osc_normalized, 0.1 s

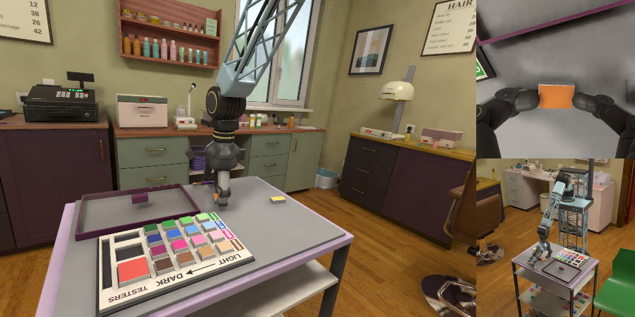R 801 129 22, 3 -2 -100, 89 -45 4, 39, tips 0 -32 158, 30 125 157, 0 31 161, -30 125 157. Base. Camera 301 490 329, 73 -62 -28, -62 -78 8

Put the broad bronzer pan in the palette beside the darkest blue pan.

[0.000, 0.000, 0.000, 0.000, 0.000, 0.000, 0.70, 0.000, -0.006, -0.006, 0.000, -0.012, 0.010, 0.000, 0.000, 0.000, 0.000, -0.010, 0.005, 0.000, 0.000, 0.000]
